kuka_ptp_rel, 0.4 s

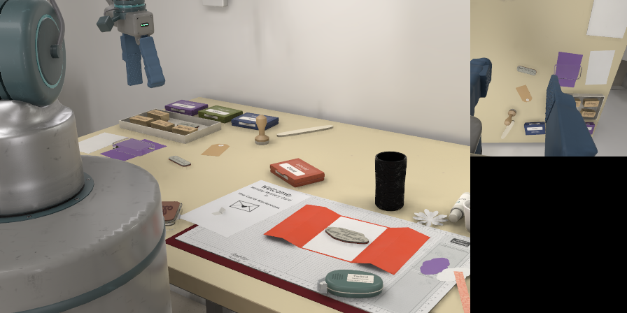R joints 10 45 83 2 51 49, 665 -102 187, 2 2 -100, 86 51 3, 82. Torso joints 198. Camera -735 -215 511, 94 -6 -35, -8 -100 -5

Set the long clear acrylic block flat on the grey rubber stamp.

PTP_REL {A1 -1.29, A2 7.43, A3 -8.58, A4 -1.84, A5 -0.97, A6 38.26}
